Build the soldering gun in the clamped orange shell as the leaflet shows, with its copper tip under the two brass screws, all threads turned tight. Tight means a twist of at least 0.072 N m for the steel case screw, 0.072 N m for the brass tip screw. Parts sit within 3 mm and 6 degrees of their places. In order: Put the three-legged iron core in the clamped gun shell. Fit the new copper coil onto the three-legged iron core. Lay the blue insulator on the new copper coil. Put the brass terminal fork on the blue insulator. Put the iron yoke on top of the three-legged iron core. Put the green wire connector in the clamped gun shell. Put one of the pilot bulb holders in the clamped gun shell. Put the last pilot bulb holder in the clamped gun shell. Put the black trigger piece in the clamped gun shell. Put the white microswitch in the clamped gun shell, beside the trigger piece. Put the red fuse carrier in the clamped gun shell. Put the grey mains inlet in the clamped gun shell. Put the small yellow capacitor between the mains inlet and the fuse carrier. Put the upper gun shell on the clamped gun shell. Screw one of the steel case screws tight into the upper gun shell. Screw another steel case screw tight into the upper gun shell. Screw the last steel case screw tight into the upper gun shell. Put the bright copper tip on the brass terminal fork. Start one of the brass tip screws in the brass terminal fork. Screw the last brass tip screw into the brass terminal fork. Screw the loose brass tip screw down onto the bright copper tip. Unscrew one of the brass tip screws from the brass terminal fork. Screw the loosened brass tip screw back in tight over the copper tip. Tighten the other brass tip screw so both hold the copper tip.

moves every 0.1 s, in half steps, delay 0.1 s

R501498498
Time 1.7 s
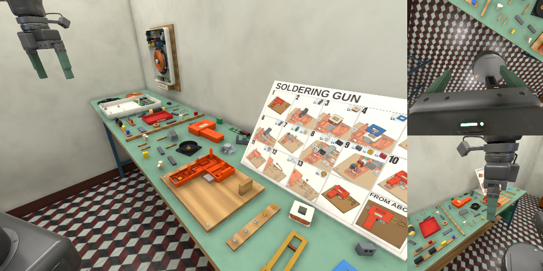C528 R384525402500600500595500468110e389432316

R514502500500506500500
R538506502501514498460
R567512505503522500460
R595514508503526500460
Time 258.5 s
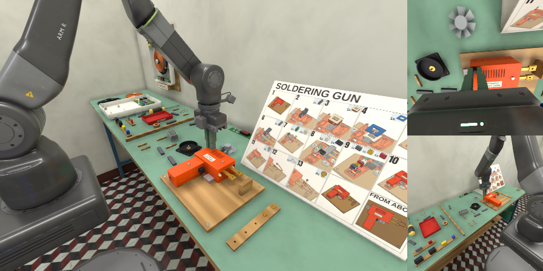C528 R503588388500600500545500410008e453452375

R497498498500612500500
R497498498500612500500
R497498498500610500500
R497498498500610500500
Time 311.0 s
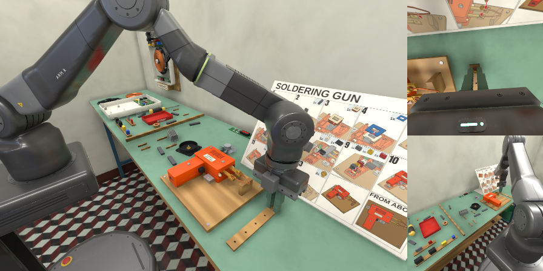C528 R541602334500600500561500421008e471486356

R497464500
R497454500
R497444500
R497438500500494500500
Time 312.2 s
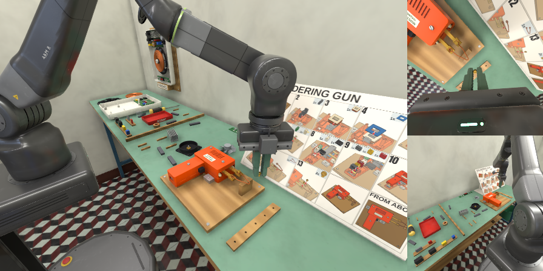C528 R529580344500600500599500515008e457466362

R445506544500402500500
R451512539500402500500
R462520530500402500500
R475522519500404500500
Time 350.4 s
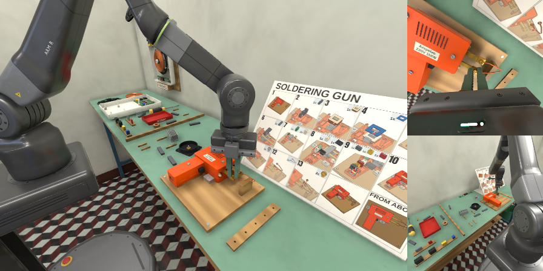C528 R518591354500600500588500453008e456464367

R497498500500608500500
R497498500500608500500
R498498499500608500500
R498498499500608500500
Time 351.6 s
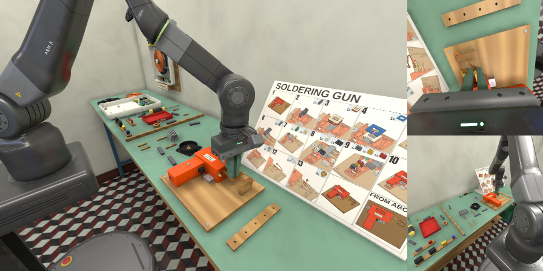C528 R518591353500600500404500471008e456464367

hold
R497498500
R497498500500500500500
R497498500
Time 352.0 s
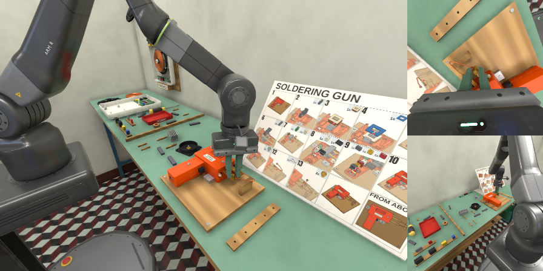C528 R518591354500600500400500491014e456464367

hold
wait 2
R497498500500454500500
R497498500500408500500
R497498500500388500500
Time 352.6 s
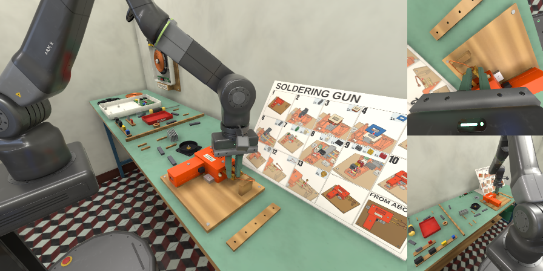C528 R518591354499600500405499469014e456464367

R497498500500386500500
R497498500501386498500
R497498500501394498500
R498498499500432500500
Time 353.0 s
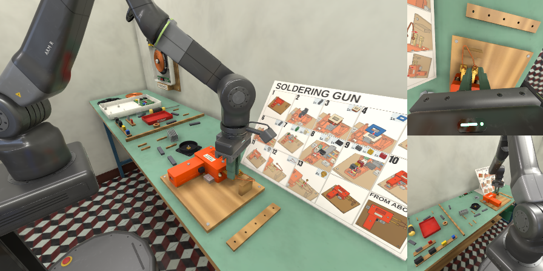C528 R518591354500600500459500409014e456464367

hold
R497498500500496500500
hold
R497498500
hold
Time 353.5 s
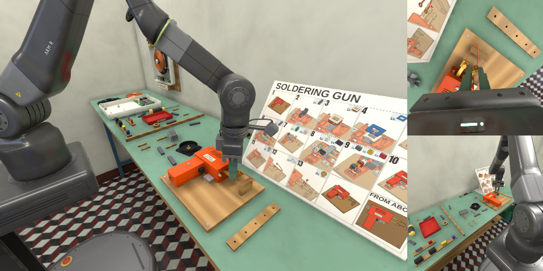C528 R518591353500600500478500402014e456464367

R497492500
R497484500498496499500
R499484502498472499500
R500488503500444500500
R503490502500418500500
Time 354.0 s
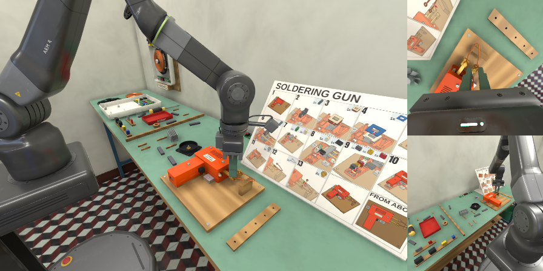C528 R518588354500600500492500400014e455463368

R503492502500404500500
R504494505500398500500
R505496506500396500500
R507496507500394500500
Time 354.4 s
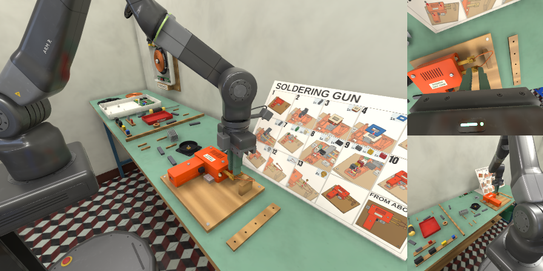C528 R519587354500600500558500418014e455463368

R507498507500394500500
R504498508500396500500
R505498506500396500500
R505498506501396498500
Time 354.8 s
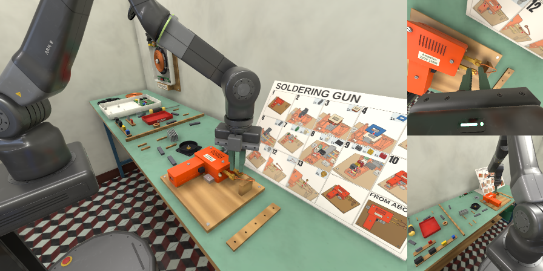C528 R521587356500600500598500482014e456464369

R505500506501396498500
R504500505500396500500
R502500504500396500500
R500500503500396500500
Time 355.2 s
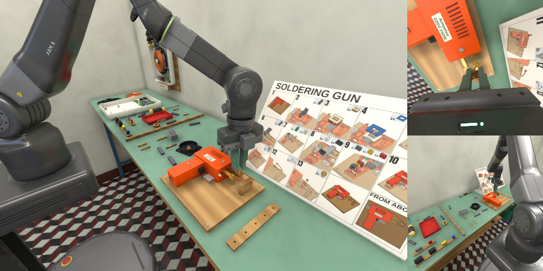C528 R522587357500600500583500555014e456465369

R500500503500398500500
R499502502500410500500
R497502500501426498500
R497500500501458498500
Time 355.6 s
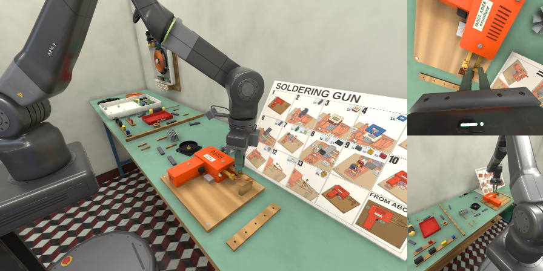C528 R523588357499600500529500596014e457465369

R497498500500486500500
hold
hold
R500504500
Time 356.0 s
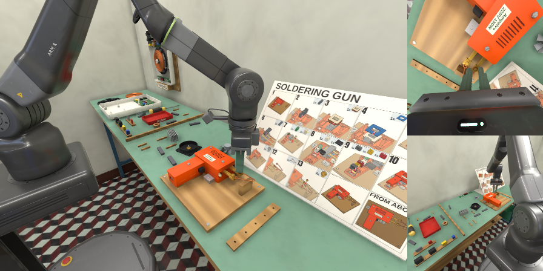C528 R523588357499600500517500599014e457465369

R500510500
R500512500
R499506502
R497502500
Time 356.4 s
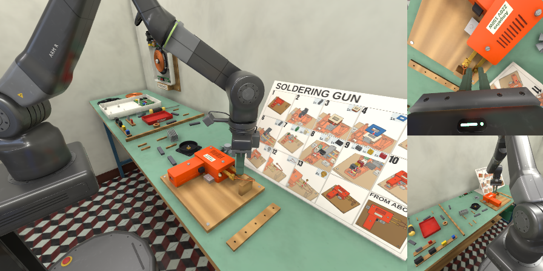C528 R523590357499600500517500599014e458467369

hold
hold
hold
R497498500500502497486
R497498500500506497500
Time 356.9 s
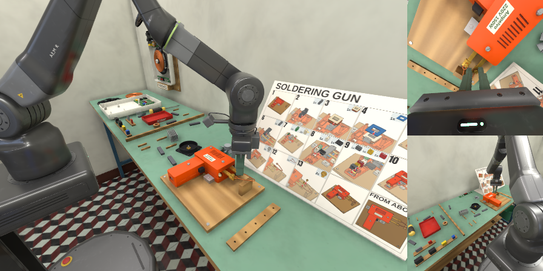C528 R523591357500600500517500599014e458467369

R497496500500518500500
R497498500500536500500
R497498500500566500500
R497498500500594500500
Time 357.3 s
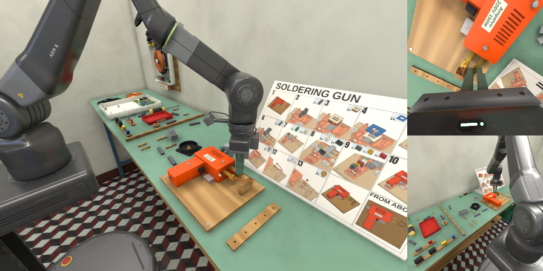C528 R523591357500600500536500593008e458467369

R497498500500608500500
R497498500500610500500
R497498500500610500500
R497498500500610500500
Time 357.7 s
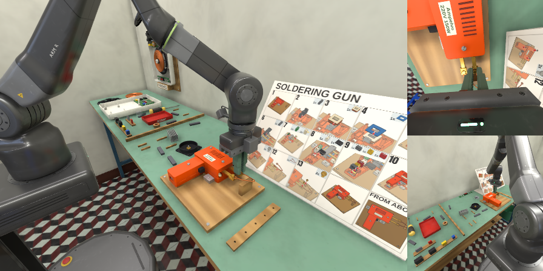C528 R523591357500600500591500541008e458467370

R497498500500610500500
R497498500500610500500
R497498500500610500500
R497498500500612500500
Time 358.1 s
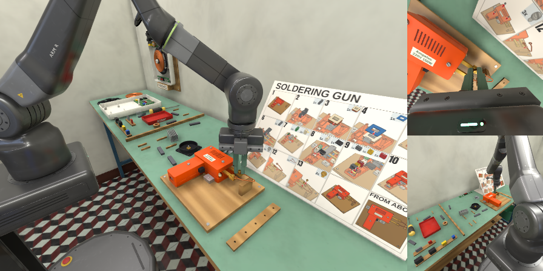C528 R523591357500600500593500462008e458467370

R497498500500612500500
R498498499500610500500
R498498499500610500500
R498498499500610500500
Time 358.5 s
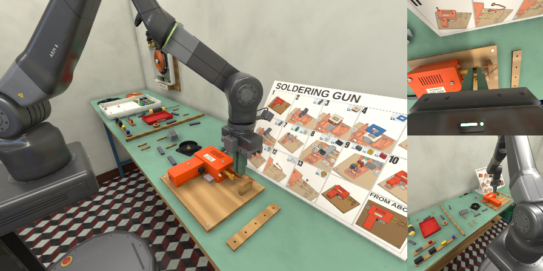C528 R523591357500600500536500407008e458467370

R499496502500610500500
R499496502500610500500
R498498499500612497500
R498498499500612497500
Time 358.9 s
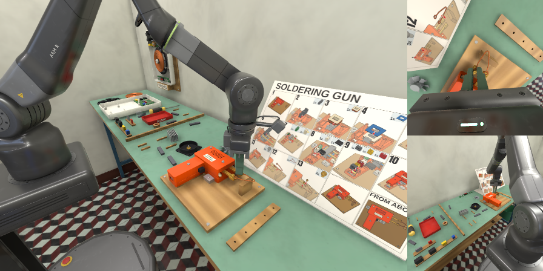C528 R523591358499600500457500410008e458467370

R498498499500610500500
R497498500500610500500
R497498500500610500500
R497496500500610500500
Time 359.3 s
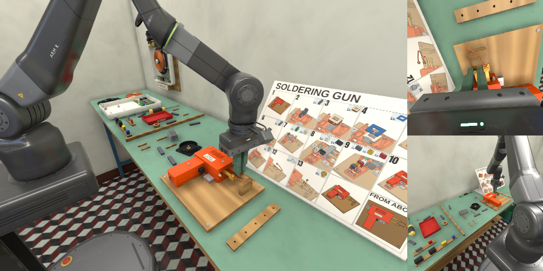C528 R523591357500600500405500469008e458467370

R497498500500610500500
R499498502500610500500
R499498502500612500500
R497498500500612500500
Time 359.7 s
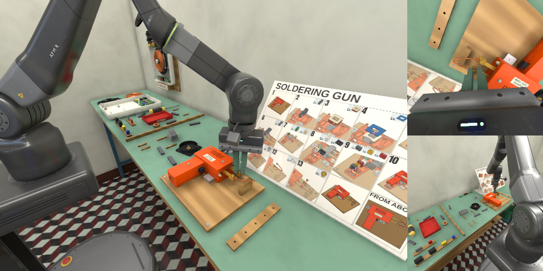C528 R523591357499600500412499548008e458467369

R497496500498610499500
R497496500498602499510
R497498500500566500506
R497498500500526500500
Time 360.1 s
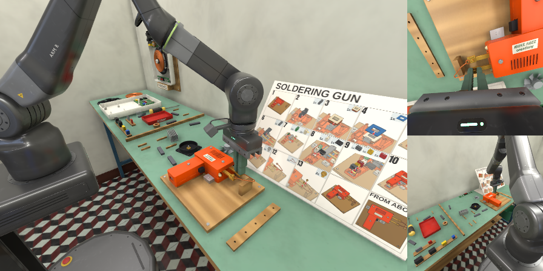C528 R523591357500600500469500595008e458467370

hold
hold
hold
hold
hold
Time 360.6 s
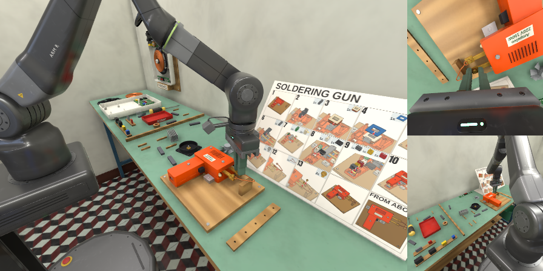C528 R523591357500600500474500596014e458467370

R497498500500456500500
R497498500500414500500
R497498500500396500500
R498498499500394500500
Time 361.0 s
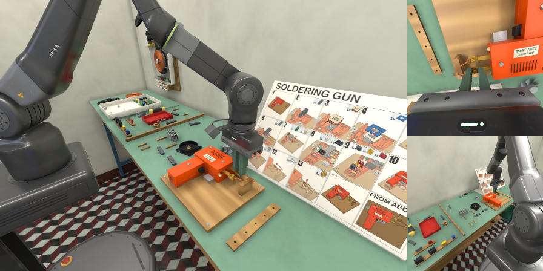C528 R523591358500600500431500572014e458467370

R498498499500392500500
R497498500500394500500
R497498500500394500500
R497498500500394500500
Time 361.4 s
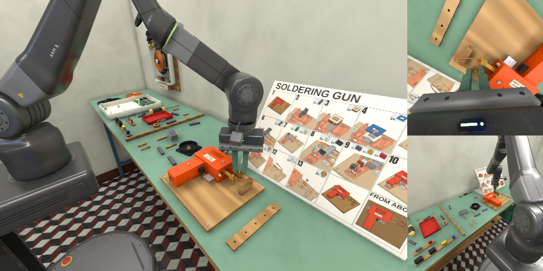C528 R523591357500600500400500502014e458467370

R497498500502394501500
R497498500502392501500
R498498499500392500500
R497498500500394500500
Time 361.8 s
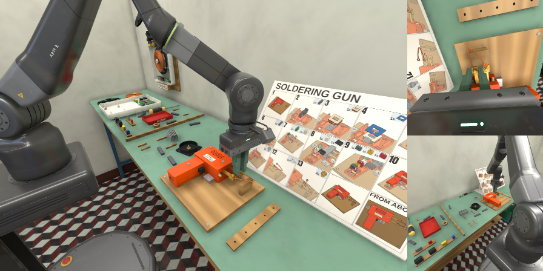C528 R523591357500600500428500431014e458467369

R497498500500394500500
R499498502500394500500
R497498500501394498500
R497498500501394498500
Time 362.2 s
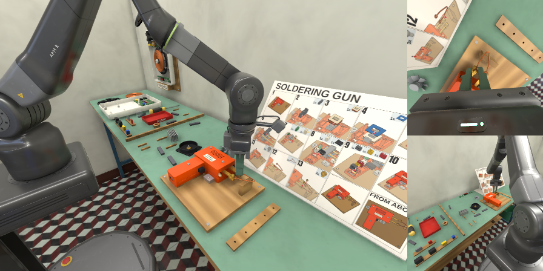C528 R523591357500600500497500400014e458467370

R498498499500394500500
R497498500498392499500
R497498500500392500500
R497498500500394500500
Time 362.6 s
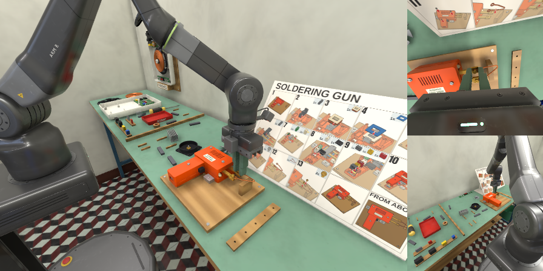C528 R523591357500600500569500428014e458467369

R497498500500394500500
R497498500500394500500
R497498500500394500500
R499498502500394500500
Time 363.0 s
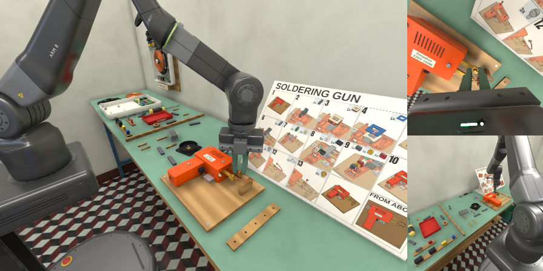C528 R523591357500600500600500497014e458467369

R499498502501392498500
R497498500501392498500
R497498498498394499500
R498498499498394499500
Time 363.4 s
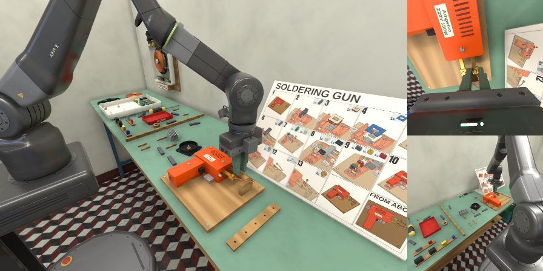C528 R523591357500600500573500569014e458467369

R499498502500394500500
R497496500500402500486
R497496500500438500500
R497498500500482500500
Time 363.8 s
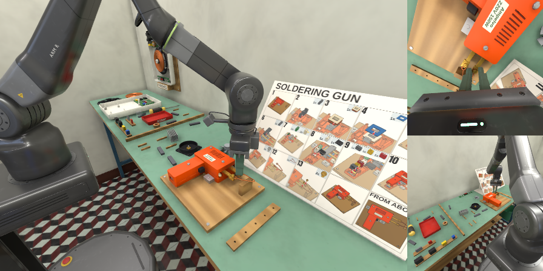C528 R523590357500600500516500599014e458467370

R497498500500514500500
R497498500500536500500
R497498500501568498500
R497498500501594498500
